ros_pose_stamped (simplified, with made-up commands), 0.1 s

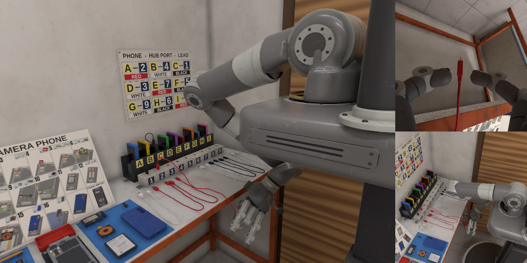R 345 -95 701, 44 50 -75, -60 78 17, 25, tips 0 -25 158, 30 125 157, 0 23 160, -30 125 157. Base. Camera -108 535 1267, 68 -68 -27, -72 -70 -4
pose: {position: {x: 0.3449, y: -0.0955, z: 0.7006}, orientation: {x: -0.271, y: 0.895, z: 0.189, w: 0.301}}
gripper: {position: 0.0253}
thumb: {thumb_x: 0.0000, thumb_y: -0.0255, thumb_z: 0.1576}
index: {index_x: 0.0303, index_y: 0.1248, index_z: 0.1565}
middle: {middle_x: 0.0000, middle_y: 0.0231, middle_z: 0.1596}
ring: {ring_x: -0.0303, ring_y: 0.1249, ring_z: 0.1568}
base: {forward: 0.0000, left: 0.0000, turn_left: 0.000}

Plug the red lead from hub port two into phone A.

gripper: {position: 0.0166}
thumb: {thumb_x: 0.0000, thumb_y: -0.0201, thumb_z: 0.1576}
middle: {middle_x: 0.0000, middle_y: 0.0195, middle_z: 0.1595}
ring: {ring_x: -0.0303, ring_y: 0.1249, ring_z: 0.1569}
